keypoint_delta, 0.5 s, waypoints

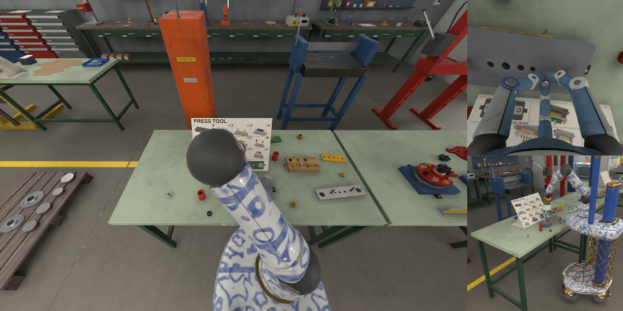R 11 687 397, 1 100 2, -92 0 40, 6, tips 0 -11 146, 10 5 146, -10 5 146. Base. Head 0 50. Camera 1604, 0 76 65, 100 0 0

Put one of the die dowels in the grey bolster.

R500500500506501498494501503t500497500i504502501m497502501 B500500500 E499500
